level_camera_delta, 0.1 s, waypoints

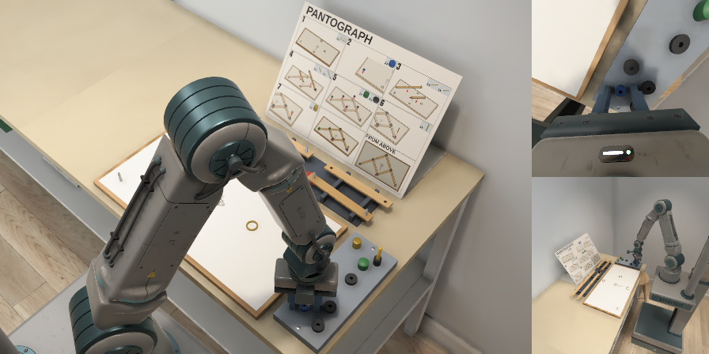R 57 1019 560, 0 100 0, 99 0 -10, 35. Camera 1853, -1 76 65, 100 2 0

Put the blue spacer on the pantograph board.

R500499500501501500474
